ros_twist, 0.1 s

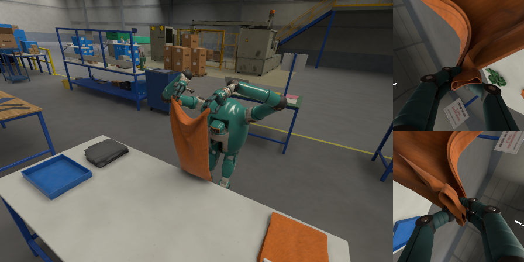R 576 -100 580, 86 24 -44, 30 47 83, 0, tips 0 -4 141, 12 6 145, -12 5 145. L 582 111 564, 86 -23 -45, -30 47 -83, 0, tips 0 8 145, 12 -2 145, -12 -3 148. Base. Camera 1418 522 909, -78 -44 -45, -51 86 5

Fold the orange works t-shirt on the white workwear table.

right_twist: {linear: {x: 0.049, y: -0.005, z: -0.040}, angular: {x: 0.00, y: 0.00, z: 0.00}}
right_gripper: {position: 0.000}
right_thumb: {thumb_x: 0.000, thumb_y: 0.000, thumb_z: 0.000}
right_index: {index_x: 0.000, index_y: 0.000, index_z: 0.000}
right_middle: {middle_x: 0.000, middle_y: 0.000, middle_z: 0.000}
left_twist: {linear: {x: 0.056, y: -0.009, z: -0.033}, angular: {x: 0.00, y: 0.00, z: 0.00}}
left_gripper: {position: 0.000}
left_thumb: {thumb_x: 0.000, thumb_y: 0.000, thumb_z: 0.000}
left_index: {index_x: 0.000, index_y: 0.000, index_z: 0.000}
left_middle: {middle_x: 0.000, middle_y: 0.000, middle_z: 0.000}
cmd_vel: {linear: {x: 0.000, y: 0.000}, angular: {z: 0.00}}
